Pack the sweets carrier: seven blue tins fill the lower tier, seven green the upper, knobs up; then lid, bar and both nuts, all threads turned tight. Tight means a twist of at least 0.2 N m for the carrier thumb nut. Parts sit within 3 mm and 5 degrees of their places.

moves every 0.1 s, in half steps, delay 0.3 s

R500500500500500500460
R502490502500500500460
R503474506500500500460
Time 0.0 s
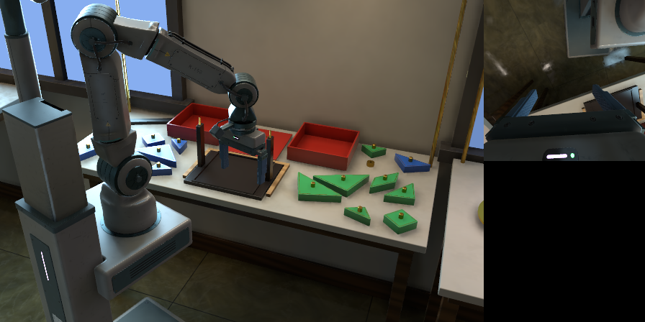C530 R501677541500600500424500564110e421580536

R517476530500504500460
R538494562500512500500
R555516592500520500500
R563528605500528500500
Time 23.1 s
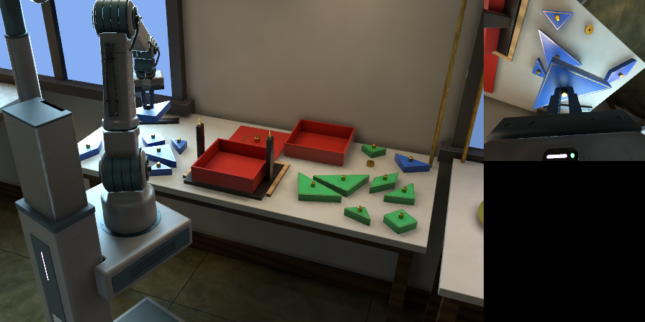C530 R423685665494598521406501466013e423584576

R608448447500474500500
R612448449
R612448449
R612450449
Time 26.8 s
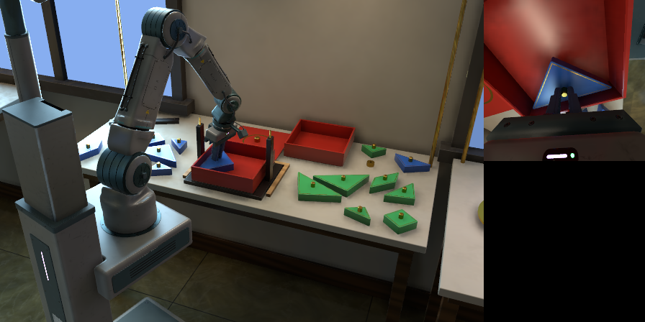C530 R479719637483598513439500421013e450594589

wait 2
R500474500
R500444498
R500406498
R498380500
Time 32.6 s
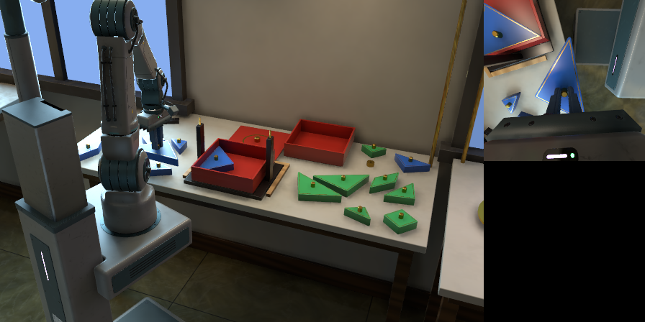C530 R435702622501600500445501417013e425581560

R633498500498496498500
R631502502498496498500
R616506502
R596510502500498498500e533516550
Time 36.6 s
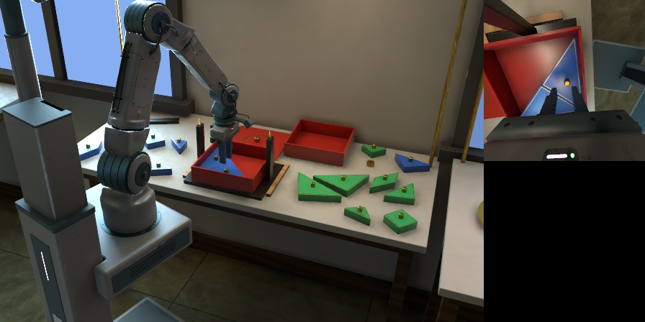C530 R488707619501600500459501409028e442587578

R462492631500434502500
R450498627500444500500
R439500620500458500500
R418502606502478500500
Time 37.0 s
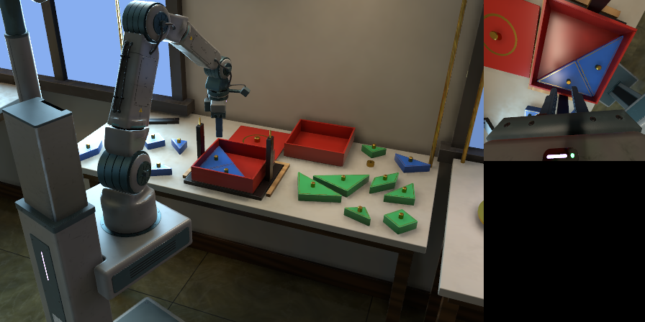C530 R481698643500600500506500400028e440588582

R402504588502494500500
R389512565e458518538
R388528547e454518533
R412558529e466524537
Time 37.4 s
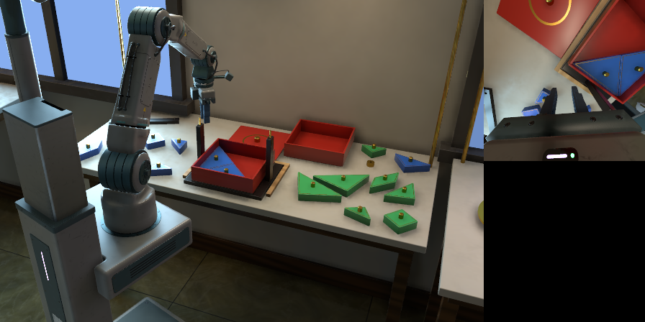C530 R467698668500600500532500405028e439595596

R444582516
R473576507
R492552503
R500524500
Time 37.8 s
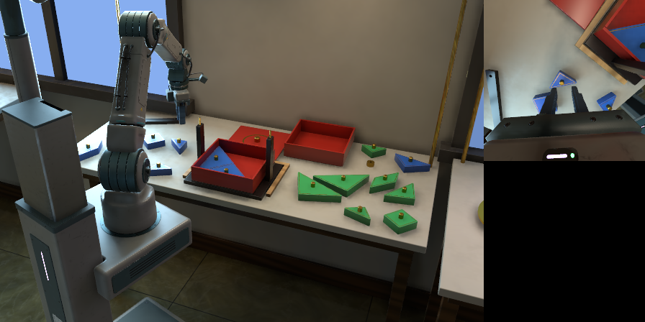C530 R446707678501600500531500405028e431599604

hold
R500500498
hold
R500502500
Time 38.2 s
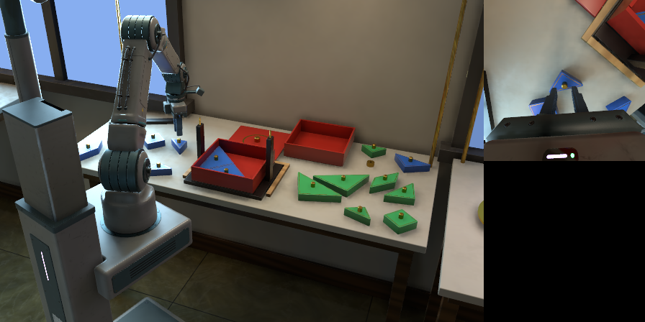C530 R444717679500600500531500405028e430604610

R500512500
R500526500
R500534500
R500534500
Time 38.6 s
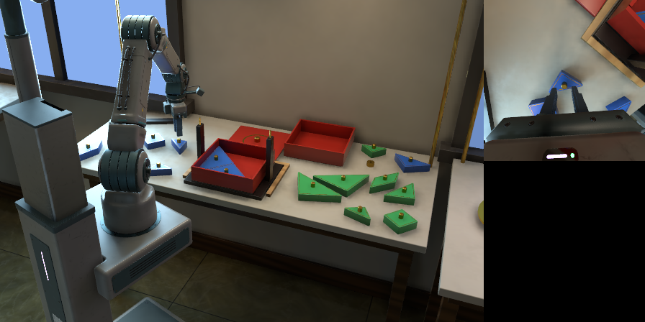C530 R444717678500600501531500405028e430604610

R500524500
R500514500
R500506500
hold
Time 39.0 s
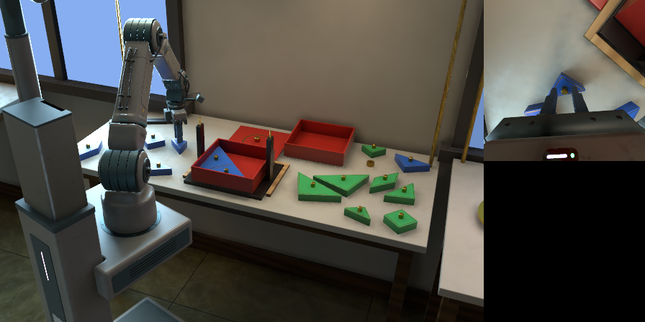C530 R444724678500600500531500405028e431607613

hold
R500500500500500500472
hold
hold
hold
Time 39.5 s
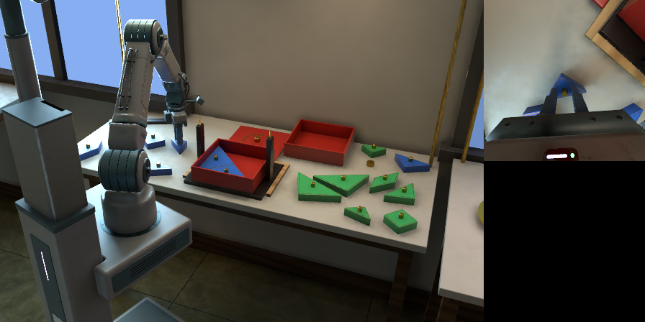C530 R444725678500600500531500405028e431608614

hold
hold
R502474498500502500500
R504448498500510500500
R519426490500540500500
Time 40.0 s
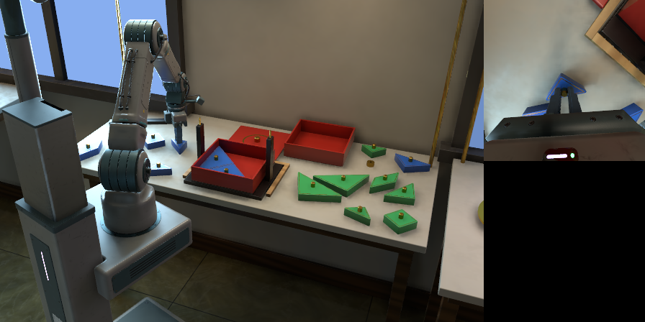C530 R444725678500600500531500405013e431608614

R534418483500572500500e482464460
R547430477500588500500
R553450473500594500500
R559468472500594500500
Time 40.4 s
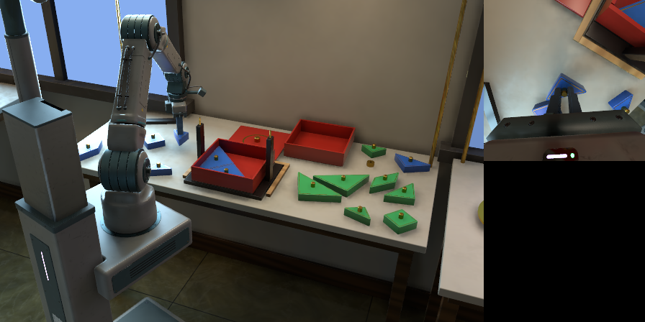C530 R447713677501600501511500401013e430603609

R559478470500594500500
R559486470498594500500
R559490472498594502500e496500502
R561494470500594500500
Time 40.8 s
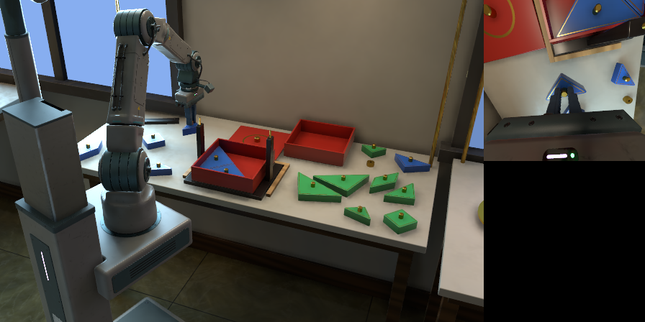C530 R458703671501600501444501417013e429598602

R564496469500594500500
R568498467500594500500
R572500467500592500500
R574504466500582500500e510512515
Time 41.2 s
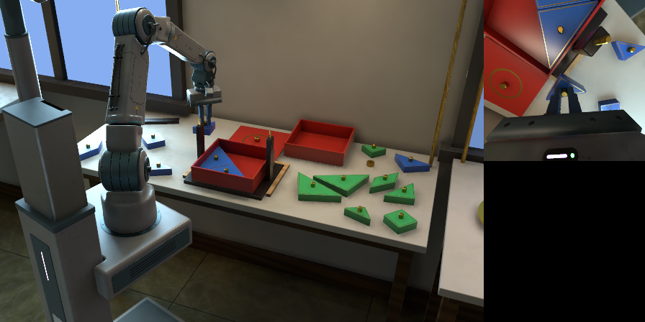C530 R471701664501600500403501474013e428597602

R572508465500568500500
R549516477498542498500
R523522488498516498500
R506516497500504500500
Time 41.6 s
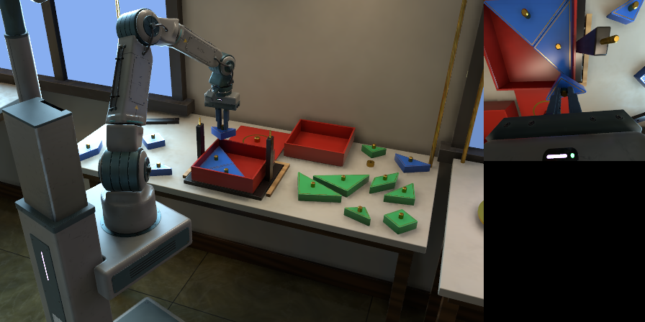C530 R487702657500600500408500538013e431599604

R502506498
hold
hold
R500504500
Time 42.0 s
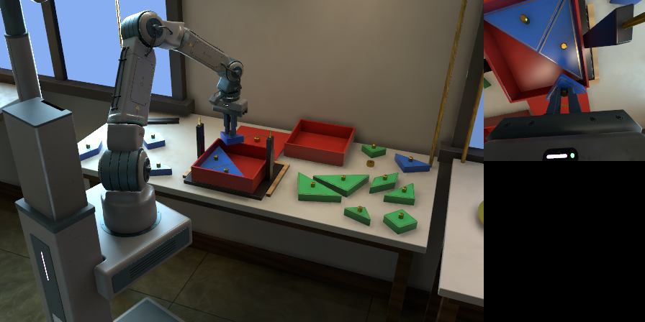C530 R492705654501600500414501550013e433601606

R500510498
R500524498
R500534500
R500534500
R498528500
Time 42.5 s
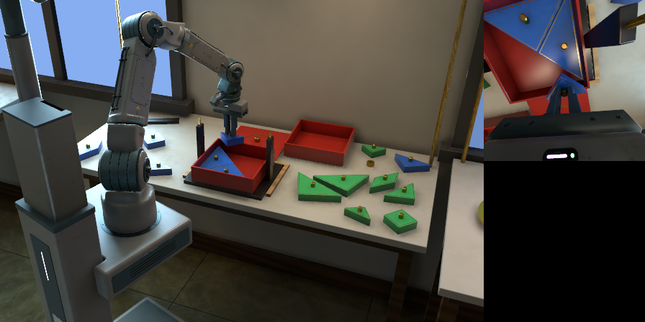C530 R492706654501600500413501550013e433602607

R498526500
R498526502
R498524502
R498520502
